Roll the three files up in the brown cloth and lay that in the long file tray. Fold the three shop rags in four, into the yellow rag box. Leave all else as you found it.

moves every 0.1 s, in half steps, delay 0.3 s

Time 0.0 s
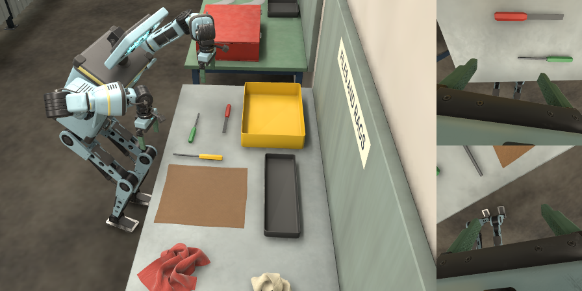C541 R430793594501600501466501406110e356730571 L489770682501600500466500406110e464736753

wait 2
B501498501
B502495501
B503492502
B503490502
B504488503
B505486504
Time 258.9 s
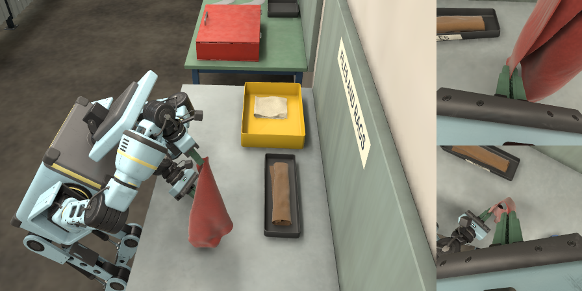C541 R490727488547588505550478416003e427730442 L490789504573559464452505412002e464753601

R498500502491484498500 L490476539515514503500e493480543
R499500504492484500500 L495476540515516505500e493484541
R501502506489486498500 L499474543519516504500e489478541
R501504506489486498500 L502472547521516502500
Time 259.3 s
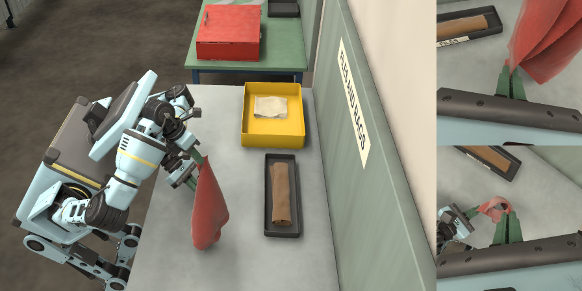C541 R490727489548587505559472424003e427730442 L487784512567564463443513419002e463748610

R501506506489486498500 L505468550523516501500
R502508508489486498500 L507464552523516501500
R502510510487484497500 L508460556523516501500
R503510512487484497500 L509458558522516499500
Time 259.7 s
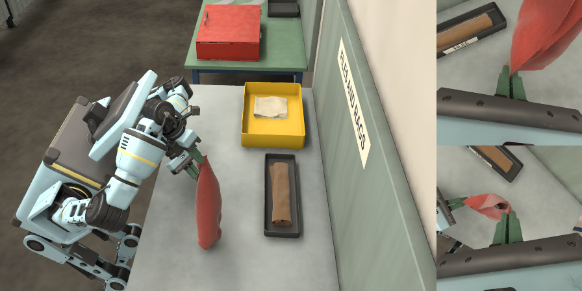C541 R490727490549587504567466434003e427730442 L487778522562570465433524430002e460744619

R501512512489484498500 L508458556524518499500
R501512512489486498500 L508458556525518501500
R503512512489486498500 L510458555523516501500e495502522
R503514512489484498500 L510460553523516501500
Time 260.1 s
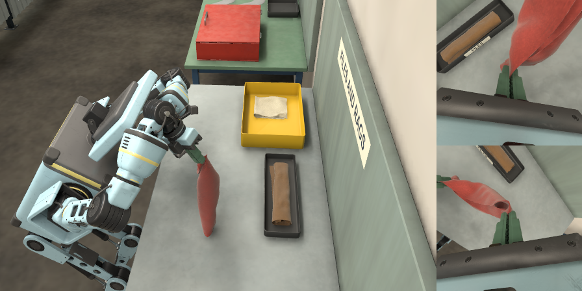C541 R491730492550586501573458446003e428731443 L489769534558576470425535444002e457741628

R503514512489484498500 L511462551522516499500
R500512510487486499500 L511460549522516497500
R501512512488486501500 L510462547522516499500
R503512514488486501500e501496506 L512462546522516499500
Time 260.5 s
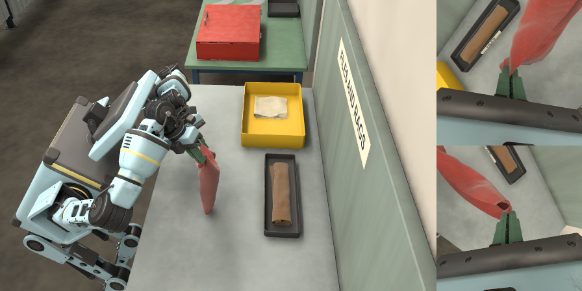C541 R491733495551586500578453458003e430732443 L491760546554581477419543461002e455740633

R503512514487484499500 L512464546522516497500
R501512512489484498500 L512464544522516497500
R501514512490486500500 L513462542522516497500
R501514514488486501500 L515462542522518497500
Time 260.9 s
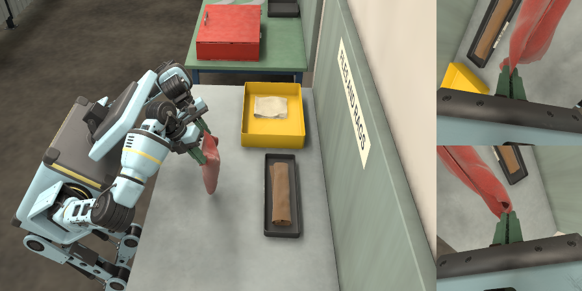C541 R492735497552586498582450472003e430731444 L494752557552584484415549479002e452737636

R501514514488486501500 L514464544522516497500
R501514514489486498500 L513466540522514497500
R502508508494492499500 L507478523514510499500e490486500
L502492508e492492502
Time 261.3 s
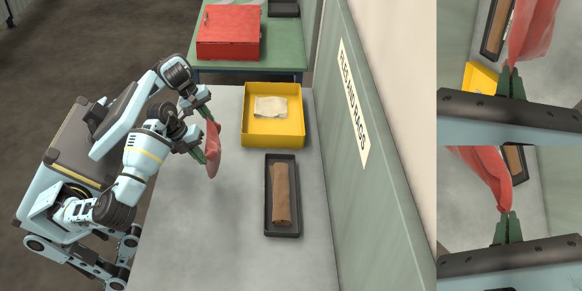C541 R492738501552585496584448486003e432732446 L497744566553585491415553499002e450734637

hold
hold
hold
hold
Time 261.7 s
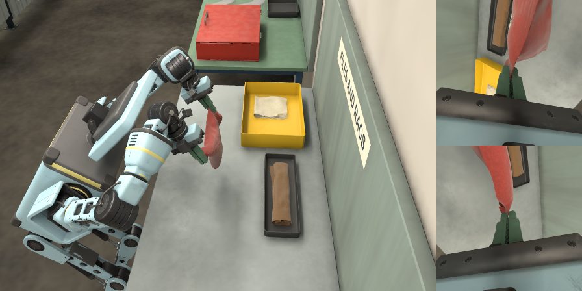C541 R492740502553585496585447492002e432733446 L498740570553585496416553508002e449732637

hold
hold
hold
hold
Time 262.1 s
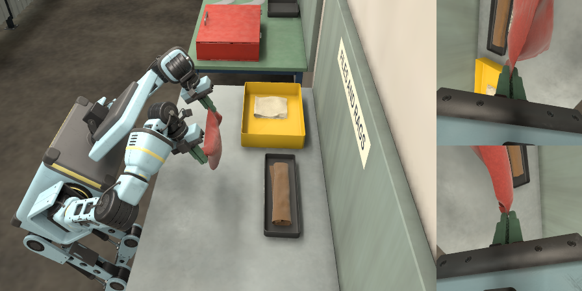C541 R492740502553585496585447492002e432733446 L498740570553585496416553508002e448732637

hold
hold
hold
hold
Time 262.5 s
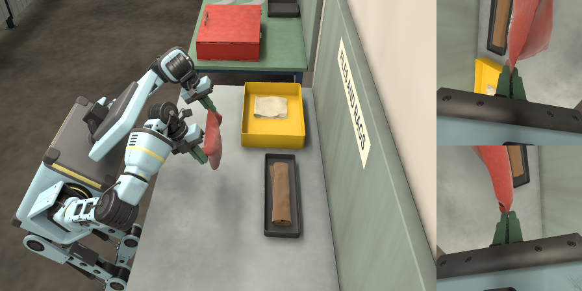C541 R492740502553585496585447492002e432733446 L498740570553585496416553508002e449732637

hold
hold
hold
hold
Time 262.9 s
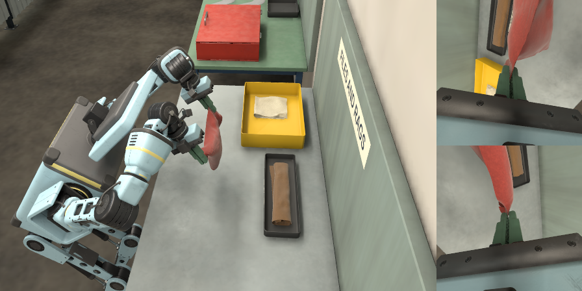C541 R492740502553585496585447492002e432733446 L498740570553585496416553508002e449732637

hold
hold
hold
hold
R496522511511500504506
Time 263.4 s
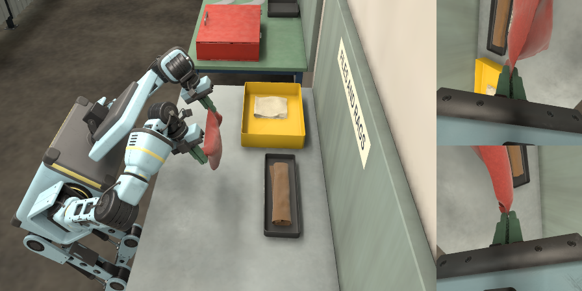C541 R492740502553585496585447492002e432733446 L498740570553585496416553508002e449732637

R495542524524500507510
R495548526528502508500
R493548526528502508506e505532474
R492548528528502508500 L500500500
R494546528528502508506
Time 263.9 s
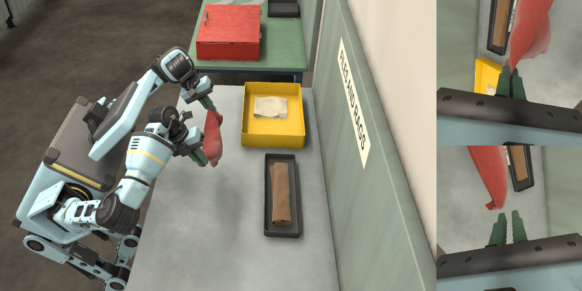C541 R492745505550586505586451486012e434738443 L498740570553585496416553508002e449732637

R496544528528500508500
R495546526528500508506
R493544526528502508500
R493544526528502508506
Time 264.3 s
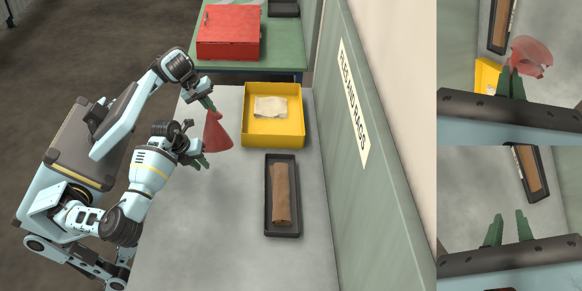C541 R490756511545586523588461475024e435746437 L498740570553585496416553508002e449732637

R494544528528502508500
R493544526528502508506e497544476
R493544526528500508500e495544477
R495544526528500508506e495546479
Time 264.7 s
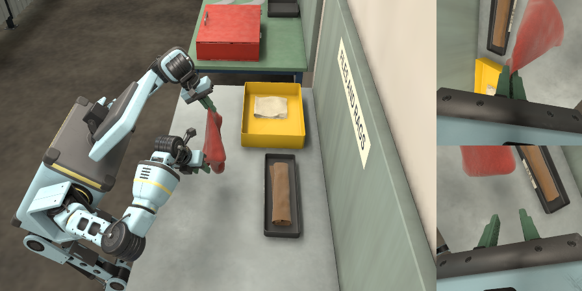C541 R489766517540582541590473466036e436756432 L498740570553585496416553508002e449732637

R495542526528502508500
R493542526528502508506
R493542526529502510500
R495538524526502509500
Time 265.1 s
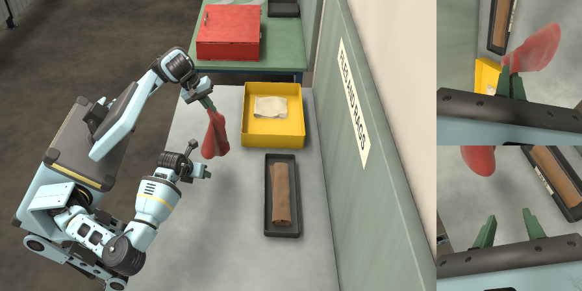C541 R488775523537573558591486460048e435766428 L498740570553585496416553508002e449732637

R497524515517500504500
hold
hold
hold
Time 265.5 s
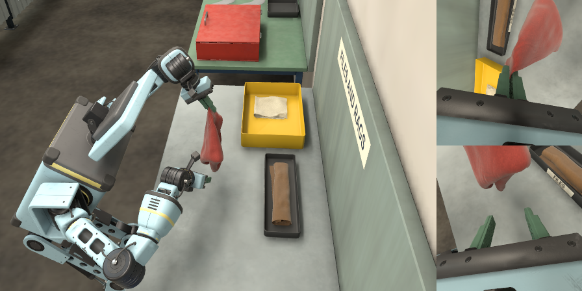C541 R487784528533562571590500457054e434776425 L498740570553585496416553508002e449732637

hold
hold
hold
hold
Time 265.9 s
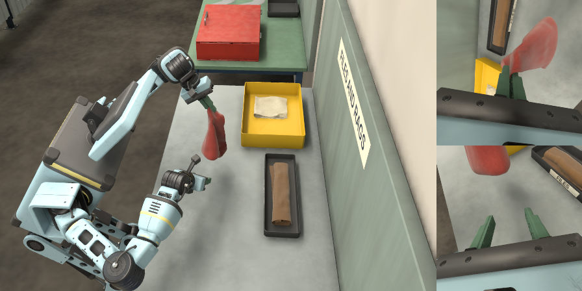C541 R487784528533561572591500458054e434776425 L498740570553585496416553508002e449732637

hold
R502494498502500500500 L502500498492486502500
R505490493503498497500 L501500496484472501500
R505486493503496497500 L499500496482468502500
